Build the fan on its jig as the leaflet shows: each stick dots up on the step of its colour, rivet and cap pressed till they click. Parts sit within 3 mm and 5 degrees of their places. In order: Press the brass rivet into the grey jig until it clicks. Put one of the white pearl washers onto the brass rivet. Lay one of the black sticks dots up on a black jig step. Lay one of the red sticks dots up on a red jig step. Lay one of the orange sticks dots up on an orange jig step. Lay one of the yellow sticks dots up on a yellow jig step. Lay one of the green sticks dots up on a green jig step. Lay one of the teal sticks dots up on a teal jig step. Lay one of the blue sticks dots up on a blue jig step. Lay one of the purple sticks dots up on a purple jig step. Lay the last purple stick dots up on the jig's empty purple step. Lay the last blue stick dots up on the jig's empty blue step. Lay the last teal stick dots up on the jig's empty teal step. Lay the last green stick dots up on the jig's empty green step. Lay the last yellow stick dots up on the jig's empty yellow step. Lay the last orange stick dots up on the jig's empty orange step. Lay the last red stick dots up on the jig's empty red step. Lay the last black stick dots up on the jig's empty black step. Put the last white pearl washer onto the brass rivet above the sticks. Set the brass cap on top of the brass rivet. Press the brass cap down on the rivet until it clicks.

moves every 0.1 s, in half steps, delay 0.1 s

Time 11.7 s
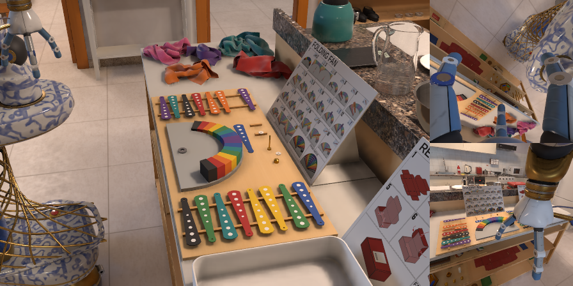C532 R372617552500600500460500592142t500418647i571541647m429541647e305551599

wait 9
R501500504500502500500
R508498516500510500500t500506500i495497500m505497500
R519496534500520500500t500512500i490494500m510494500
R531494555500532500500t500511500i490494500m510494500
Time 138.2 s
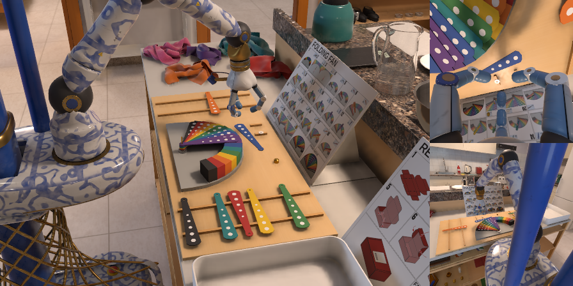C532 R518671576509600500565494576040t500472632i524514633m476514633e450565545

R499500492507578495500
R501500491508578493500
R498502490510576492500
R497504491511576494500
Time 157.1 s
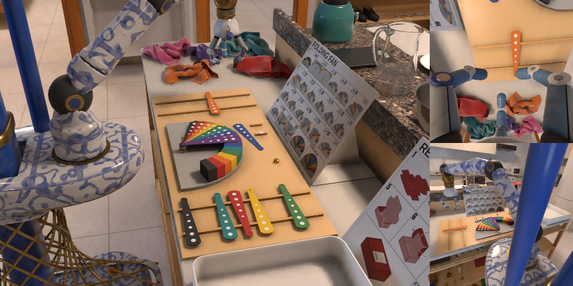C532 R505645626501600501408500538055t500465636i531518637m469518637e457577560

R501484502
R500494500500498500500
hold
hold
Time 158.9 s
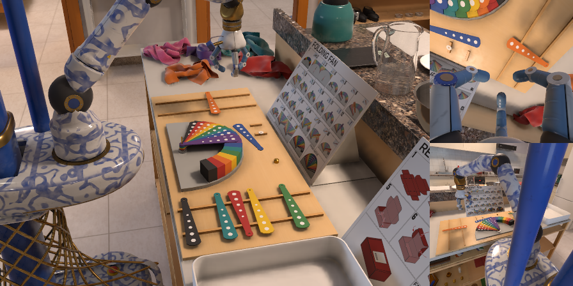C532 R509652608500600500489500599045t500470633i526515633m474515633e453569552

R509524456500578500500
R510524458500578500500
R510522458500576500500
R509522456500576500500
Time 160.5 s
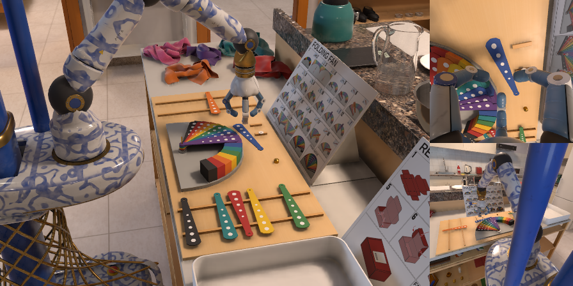C532 R518676573500600500586500448045t500469633i526515633m473515633e453569551

R499526498
hold
R500502500
R500500500
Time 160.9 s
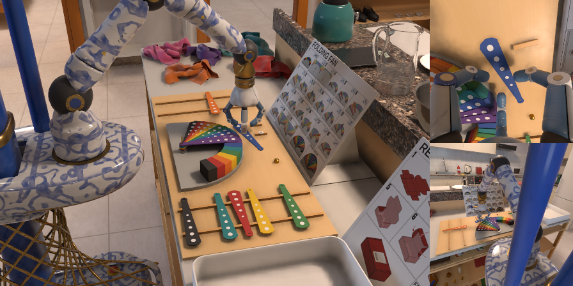C532 R518683572501600500584499445045t500469633i526515633m473515633e455571553

hold
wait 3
R502510493
R503520486500498500500
R505526485
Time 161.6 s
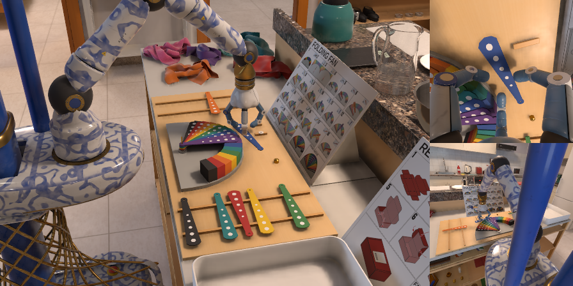C532 R518684571501600500584499445045t500469633i526515633m473515633e456572552

R505526490501498502500
R502520495
R499512498
hold
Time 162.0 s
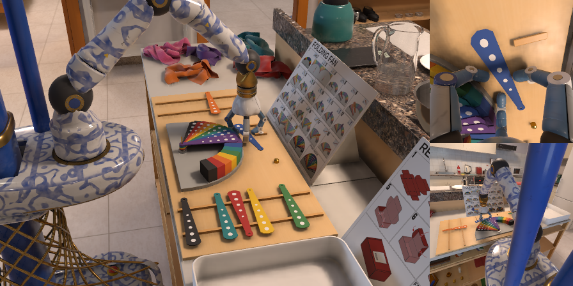C532 R519689570500600500585500447045t500469633i527514632m473515633e459574552

hold
Ri499501500
Rm500499500
Rt500501500i497500500m502498500
Rt500506500i492497500m507495500
Rt500510500i490495500m509495500
Rt500506500i496498500m504498500
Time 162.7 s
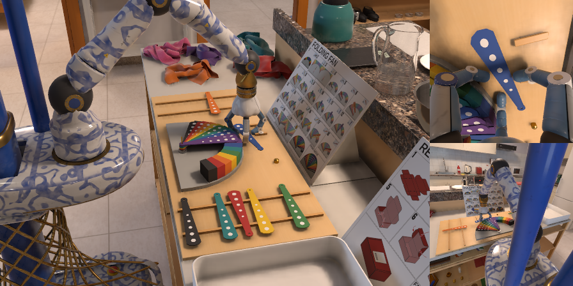C532 R519689570500600500585500447042t500471633i526514632m476514632e459574552

Rt500503500i496498500m504498500
Rt500503500i500501500m499500500
hold
Rt500499499i498500499m502499499
Rt500501498i495498498m505497498
Rm506497497
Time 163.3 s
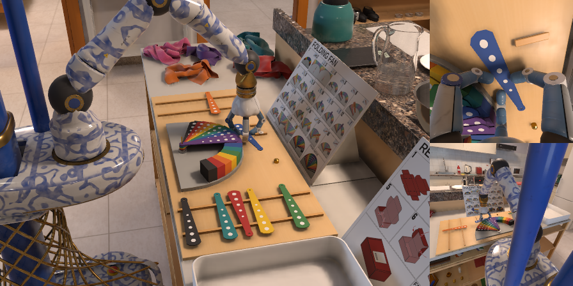C532 R519689570500600500585500447031t500477632i522512632m480511632e459574552

Rt500503499i494498498m505498498
hold
Rt500502499
hold
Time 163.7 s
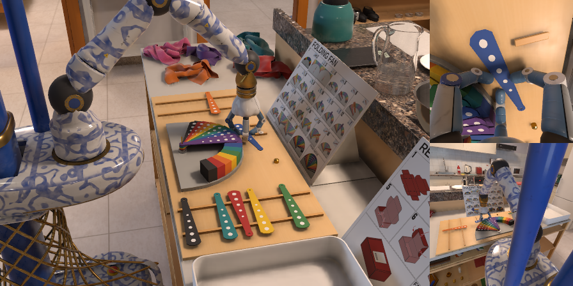C532 R519689570500600500585500447029t500477632i522512632m482508631e459574552

hold
R502498499
R502494499
R500488500
R500484500
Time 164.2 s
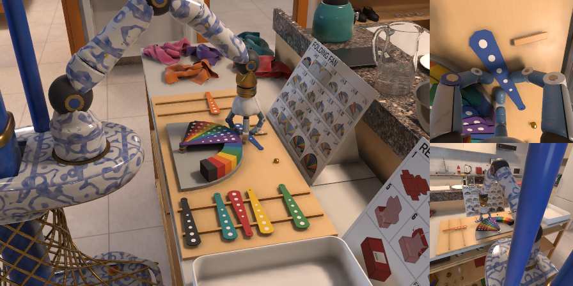C532 R519688570500600500585500447029t500477632i522512633m483508631e458574552

R500478500
R500474500
R500468500i494497497
R500466500
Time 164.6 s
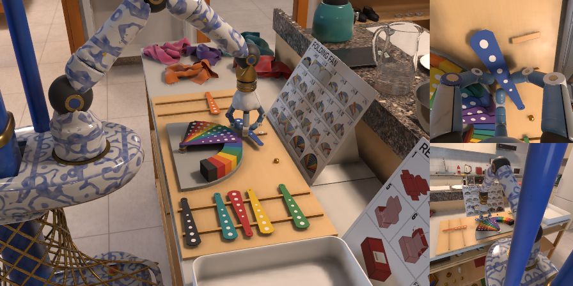C532 R519683570500600500584500446029t500478632i522513633m483508631e457572551

R500472500
R500484500
R500492500
hold
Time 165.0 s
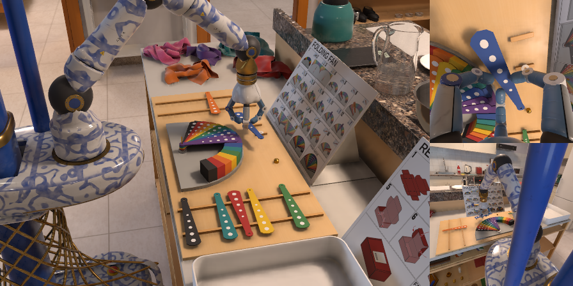C532 R519678570500600500585500447028t500478632i522513633m483508631e454570550

hold
hold
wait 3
R499488498
R500476500
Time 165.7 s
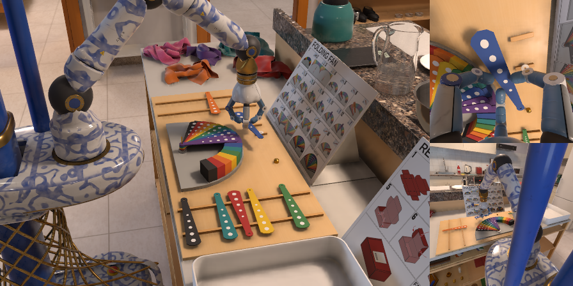C532 R519678570500600500584500447028t500478632i522513633m483508631e454570550

R497464510499502498500
R493458526t500503499i495496498m503500499
R482468560499506498500
R474482591499510498500i498495499
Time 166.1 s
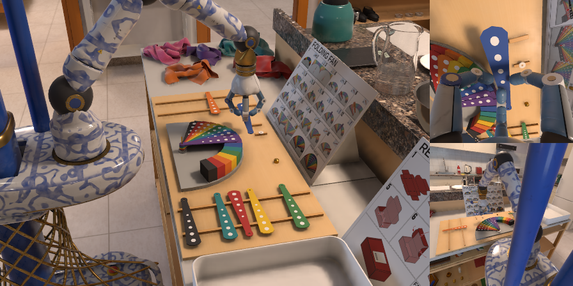C532 R518671572501600500584499446026t500477632i519513632m485509630e451567551

R469492612501510497500m501499500
R465498619501512497500t500504498i497495498
R464502620500512496500
R465510618500512496500
